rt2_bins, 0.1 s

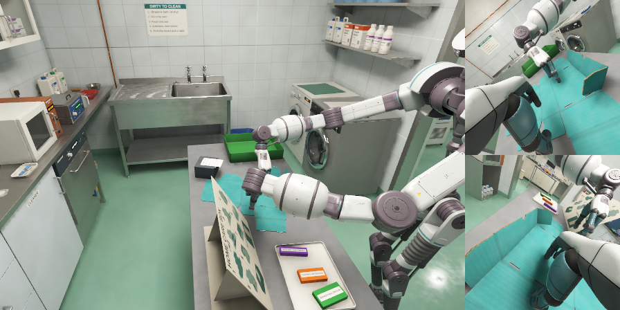R 752 -112 22, 1 0 -100, -7 100 0, 59, tips 20 5 153, 20 113 154, 9 54 91. L 820 118 77, 10 -14 -99, -10 98 -15, 38, tips 22 -18 145, 22 -97 144, 8 -54 93. Base. Camera 823 1062 843, 7 -87 -50, -100 -9 1

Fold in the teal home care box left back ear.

0 128 128 128 128 128 128 133 128 128 128 128 128 128 128 128 128 130 128 116 128 128 128 184 127 127 130 127 126 133 128 128 128 128 128 128
